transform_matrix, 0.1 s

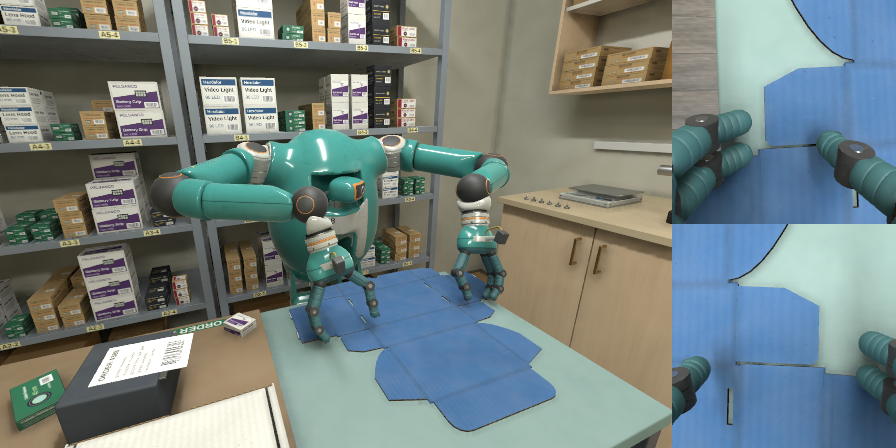R 547 -145 31, 37 17 -91, 5 -98 -17, 92, tips 0 -55 145, 12 54 147, -12 54 147. L 556 162 26, 39 -18 -90, -10 -98 16, 39, tips 0 29 145, 12 -28 147, -12 -27 147. Base. Camera 1036 -342 392, -90 33 -30, 35 94 -3
right matrix: 0.927 0.050 0.371 0.547 -0.015 -0.985 0.172 -0.145 0.374 -0.165 -0.913 0.031; gripper: 0.092; thumb: 0.000 -0.055 0.145; index: 0.012 0.054 0.147; middle: -0.012 0.054 0.147
left matrix: 0.914 -0.096 0.393 0.556 -0.024 -0.983 -0.184 0.162 0.404 0.159 -0.901 0.026; gripper: 0.039; thumb: 0.000 0.029 0.145; index: 0.012 -0.028 0.147; middle: -0.012 -0.027 0.147
base: 0.000 0.000 0.000

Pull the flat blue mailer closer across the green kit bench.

right matrix: 0.942 0.060 0.332 0.520 -0.002 -0.983 0.183 -0.146 0.337 -0.173 -0.926 0.027; gripper: 0.093; middle: -0.012 0.055 0.147
left matrix: 0.940 -0.062 0.335 0.523 -0.003 -0.985 -0.175 0.163 0.341 0.163 -0.926 0.024; gripper: 0.041; index: 0.012 -0.028 0.146; middle: -0.012 -0.030 0.148
